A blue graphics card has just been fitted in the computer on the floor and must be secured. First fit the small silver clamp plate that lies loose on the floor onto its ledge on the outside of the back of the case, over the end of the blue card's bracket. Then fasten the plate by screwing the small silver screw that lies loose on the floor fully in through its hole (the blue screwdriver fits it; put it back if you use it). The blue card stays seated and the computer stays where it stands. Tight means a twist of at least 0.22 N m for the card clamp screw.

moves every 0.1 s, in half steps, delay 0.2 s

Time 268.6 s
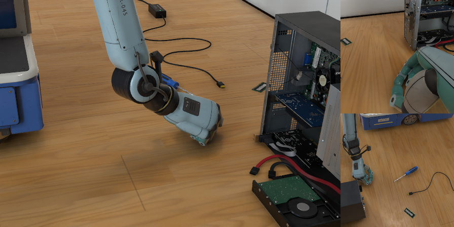C529 R522645497510581558599500483000t521547627i523561630m508552581r488550572l474548565e450498469

hold
hold
hold
R500502500
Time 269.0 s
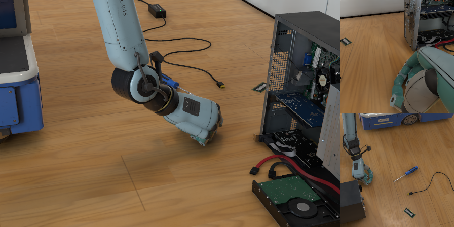C529 R522645497510581558599500483000t521547627i523561630m508552581r488550572l474548565e450498469

hold
hold
hold
R500500500
hold
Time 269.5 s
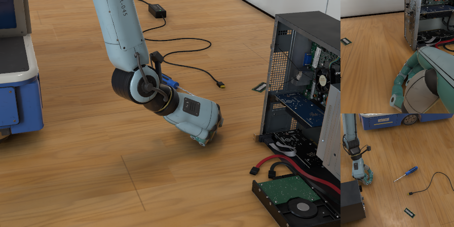C529 R522645497510581558598500483000t521547627i523561630m508552581r488550572l474548565e450498469

hold
Rt500501500i500500499m499500501r500499501
Rt500495501i499506500m499500503r500500502l501500502
Rt500490501i498513500r500499506l500500502
Rt500488502i498514500m500500503r500499506
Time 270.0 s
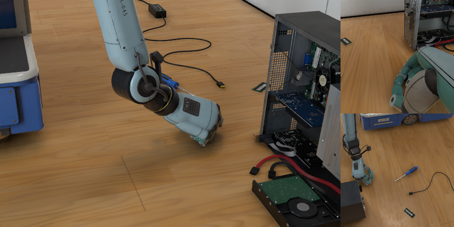C529 R522645497510581558598500483000t521547627i523562629m508552581r488549572l474548565e450498469

Rt500492500m500500503r500499504l500500502
R500498500l500500502
Rm500500503l500500502
hold
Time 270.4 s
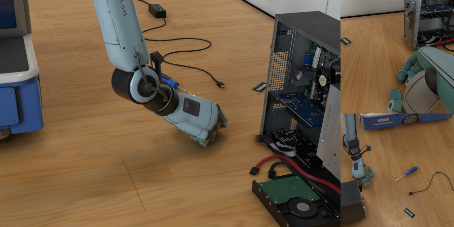C529 R522645497510581558598500483011t521535629i521576629m507552585r489548578l474548568e450498469

Rm500500502l501499501
hold
Rm500500501
Rl500499501
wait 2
R500492500489500503500
R498486499476500504500
R498484499466500505500
